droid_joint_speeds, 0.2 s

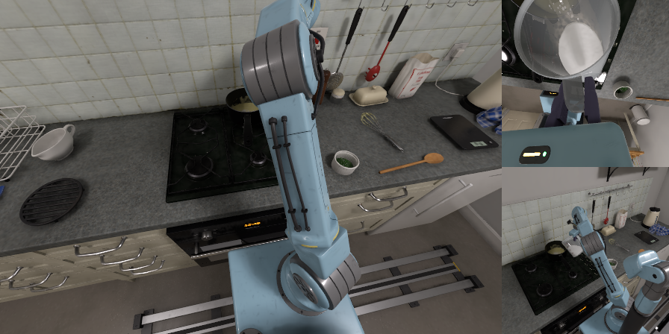R joints -26 32 -55 78 -121 -96 -21, 594 -53 264, 8 4 -100, 38 -93 -1, 22. Torso joints 529. Base. Camera 14 171 597, 60 -11 -79, -19 -98 0

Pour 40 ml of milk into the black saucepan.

[0.30, -0.28, -0.02, 0.55, 0.13, 0.80, -1.13, 0.99, 0.000, 0.000, 0.000, 0.00]
